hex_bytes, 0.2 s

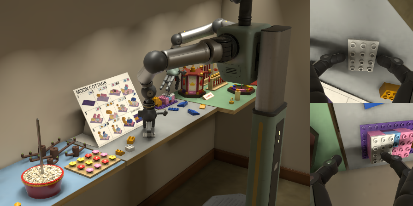R 117 741 2501, -6 99 -8, -59 -10 -80, 71, tips 0 -46 145, 23 103 129, 0 43 147, -23 100 131. L -27 818 1917, 0 100 1, 2 0 -100, 52, tips 0 36 132, 23 -101 131, 0 -34 134, -23 -98 133. Base. Camera 1603, 0 32 95, 100 0 0

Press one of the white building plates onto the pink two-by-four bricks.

8077D07F58008008006E4800800800800800800800800800800800800800800800800800800938800800800800800800800800800800800800800800800
